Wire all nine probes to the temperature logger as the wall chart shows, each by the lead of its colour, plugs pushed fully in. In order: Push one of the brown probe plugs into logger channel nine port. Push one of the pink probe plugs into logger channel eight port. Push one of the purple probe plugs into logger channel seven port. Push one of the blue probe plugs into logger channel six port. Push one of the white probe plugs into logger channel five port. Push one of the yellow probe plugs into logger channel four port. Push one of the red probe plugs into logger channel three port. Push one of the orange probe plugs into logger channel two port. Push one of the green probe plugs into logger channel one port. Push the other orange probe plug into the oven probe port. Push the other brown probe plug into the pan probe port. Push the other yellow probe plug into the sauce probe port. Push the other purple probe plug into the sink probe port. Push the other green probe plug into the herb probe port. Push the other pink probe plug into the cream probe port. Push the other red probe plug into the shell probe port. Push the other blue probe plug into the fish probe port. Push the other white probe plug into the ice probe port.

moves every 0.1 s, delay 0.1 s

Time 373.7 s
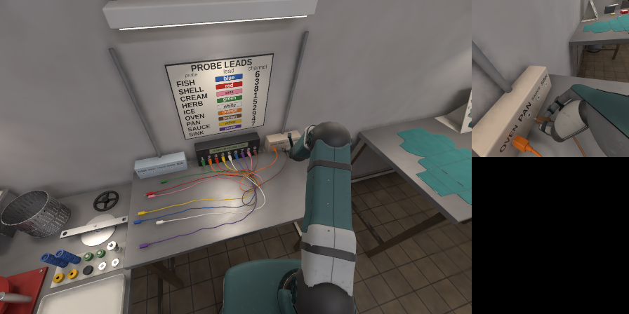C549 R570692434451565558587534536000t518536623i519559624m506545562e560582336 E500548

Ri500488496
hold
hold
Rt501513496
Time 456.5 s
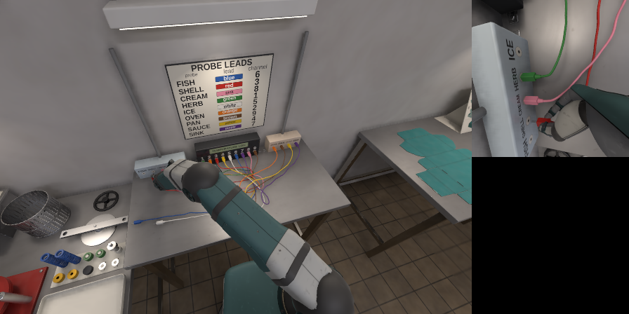C549 R398693385419523554525597496001t516535624i516558625m507545562e482595313 E500548

R499499505
R499500505
R499500505
R498500505500500499500
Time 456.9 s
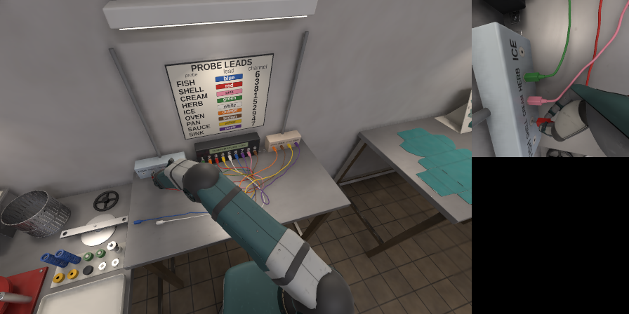C549 R397693387420523555525597496001t516535624i516558625m507545562e482596313 E500548

Rt501519493i503481492
Rt502522492i504478491
R499499502t503525490i505475489
Rt503528488i505472487
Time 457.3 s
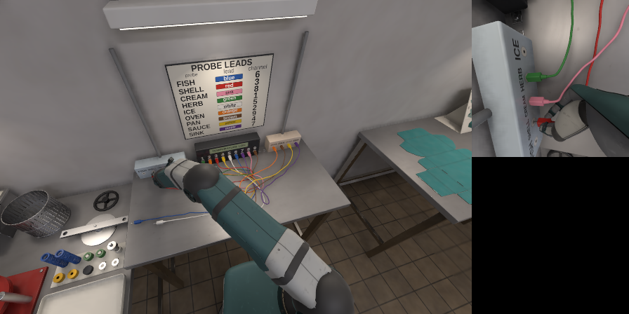C549 R397693388420524555526596495001t515536624i516558625m507545562e482597314 E500548

Rt504532485i506468483
R498498503
R497496505i506467483
R496495507
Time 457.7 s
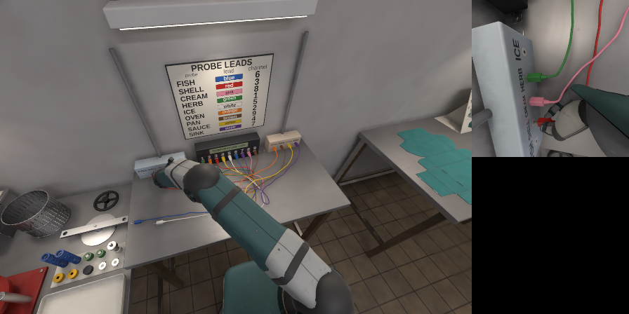C549 R397693389420524555526596495000t514537624i517558626m507545562e482597314 E500548

R496496507
R496495508
R495495509501499500500
R495497509
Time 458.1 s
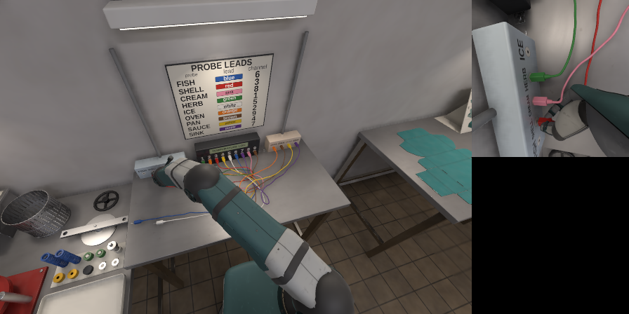C549 R397692390420525555527596495000t513538624i516559626m507545562e482598314 E500548

R495497508
hold
R495497505
hold
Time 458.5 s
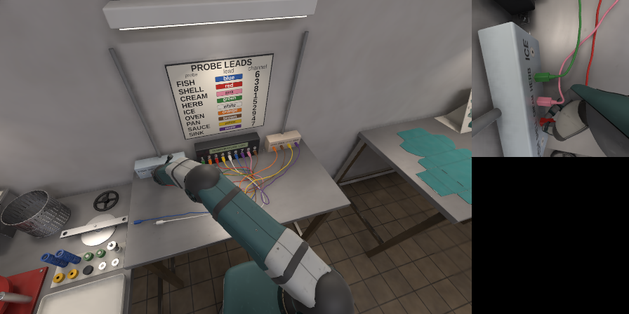C549 R396692392420525555527596495000t511539623i516559626m507545562e482599315 E500548

hold
R498498502t507527487i506469484m500500501
R500500500t506513495i503482493m500498503
Rt504497500i500499498m500498506
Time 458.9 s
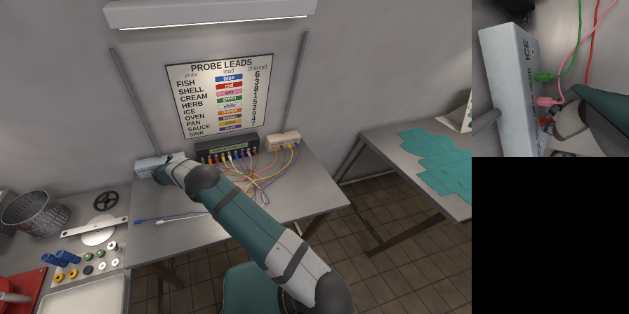C549 R396692392420525555527596496000t511539623i516559626m507545563e482599315 E500548

Rt503491501i499506500m499499510
Rt504491501i499506500
R500499500i500505500
R500499500500500500500t501498500i500503500m500500502
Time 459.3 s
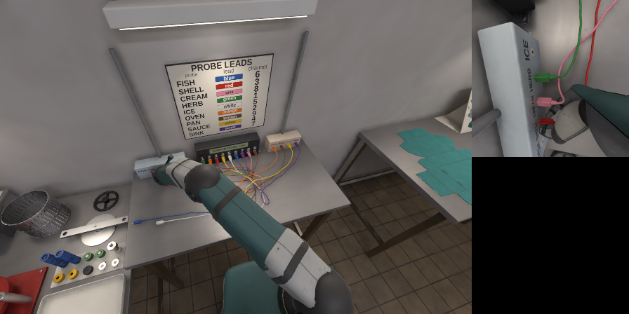C549 R397692392420524555527596496008t515531624i515564626m506543572e482599315 E500548

R500499499t500498500i500504500m500500501
R506496494501498499500
R513492489503496499500
R513489488505493498500
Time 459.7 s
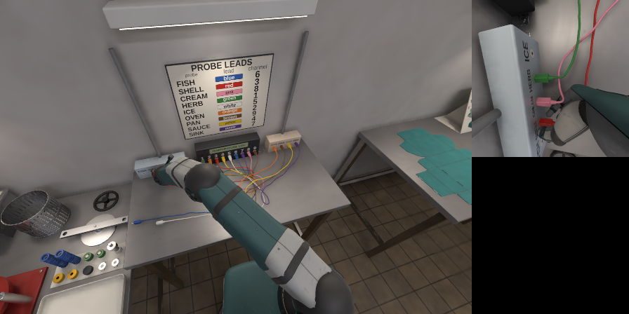C549 R398691391420525554527596497013t516527624i515568625m506543574e483596314 E500548

R508487489507490496500
R504486491509488495500
R504484491510487494500i500499500
R504483491511487494500i500498500
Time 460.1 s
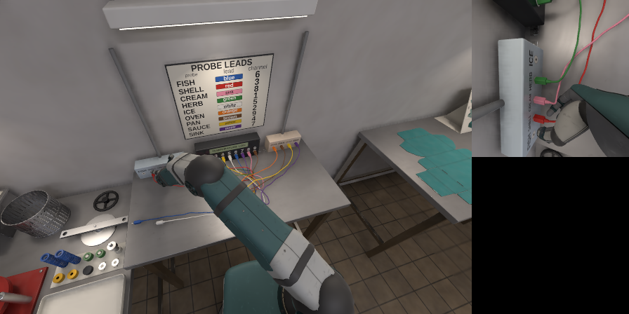C549 R402686385414523546532594511015t515527624i515570626m506543574e485587312 E500548

R504484491511487494500i500498500
R504487490510487494500i500498500
R503488489510487494500
R503490488511487494500
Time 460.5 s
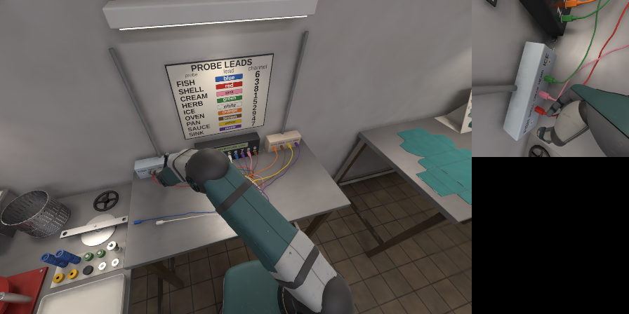C549 R403679381408525532535587533014t515527624i515568626m506543574e487580310 E500548

R503492488511487494500
R503494487511488494500
R502496486511488494500
R502498486511488494500
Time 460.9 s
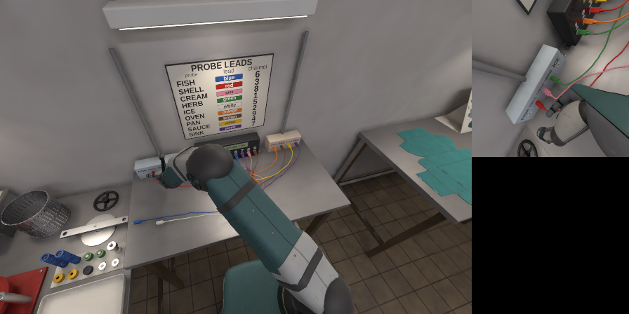C549 R405676375406530518534577554013t515527624i515567626m506543574e489575308 E500548

R502500485511488494500
R501502484511488494500
R501503483511488494500
R502503483511488494500
